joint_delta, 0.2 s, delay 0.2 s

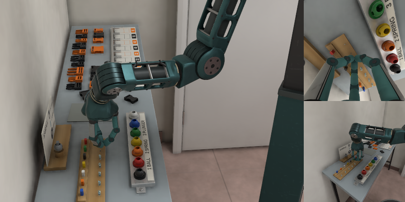R joints -53 12 86 -39 -90 -102, 366 264 48, 0 1 -100, -89 46 0, 2, tips 0 -10 152, 8 5 153, -8 4 152. Torso joints 769. Base. Camera -186 1033 738, 39 -77 -51, -89 -46 0

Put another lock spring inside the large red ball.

R364432625482369564498t500505498i493495495m507495495 B500500500
